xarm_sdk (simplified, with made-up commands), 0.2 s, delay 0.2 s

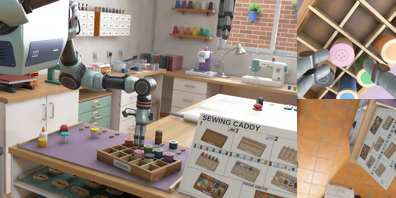R 624 3 1413, 0 0 -100, 0 100 0, 126, tips 0 -75 146, 12 74 147, -12 74 147. L 358 392 942, -2 -1 -100, -4 100 -1, 44, tips 0 31 145, 12 -30 147, -12 -30 147. Base. Camera 581 -1020 1436, -14 97 -21, 98 16 7
right.set_servo_cartesian([624.0, 2.7, 1413.0, -179.9, -0.2, 180.0])
right.set_gripper_position(850)
right.move_thumb(0.0, -74.9, 145.6)
right.move_index(11.5, 73.7, 146.7)
right.move_middle(-11.5, 73.7, 146.7)
left.set_servo_cartesian([358.3, 392.5, 941.9, -179.5, -1.1, -177.4])
left.set_gripper_position(297)
left.move_thumb(0.0, 31.1, 145.2)
left.move_index(11.5, -30.1, 146.6)
left.move_middle(-11.5, -29.9, 146.6)
base.move(0.0, 0.0, 0.0)

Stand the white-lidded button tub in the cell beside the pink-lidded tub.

right.set_servo_cartesian([624.0, 3.2, 1413.1, -179.9, -0.2, 180.0])
right.move_index(11.5, 73.6, 146.8)
right.move_middle(-11.5, 73.6, 146.8)
left.set_servo_cartesian([357.1, 443.1, 958.6, -179.6, -0.8, -177.5])
left.move_thumb(0.0, 31.3, 145.2)
left.move_index(11.5, -30.3, 146.6)
left.move_middle(-11.5, -30.1, 146.5)
base.move(-0.1, 0.0, 0.0)
